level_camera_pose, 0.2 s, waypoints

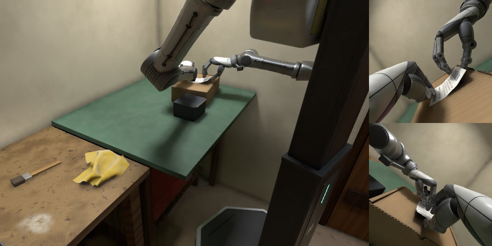R 134 435 1244, -47 87 18, -81 -50 31, 20, tips 15 32 135, 25 68 135, 7 68 135, -11 69 131. L 50 451 1276, 21 78 58, -27 62 -74, 0, tips 19 -50 133, 18 -59 137, 7 -48 70, -11 -46 63. Base. Camera 1350, 1 50 87, 100 -3 0
R534609561453587518419450531020t500500500i500500500m500500500r500500500 L512613569521578558473562426000t500500500i500500500m500500500r500500500 B500500500

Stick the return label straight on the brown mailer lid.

R534609561459590515416456532020 L512614569521579558473562426000t502478489i506532485r501500500
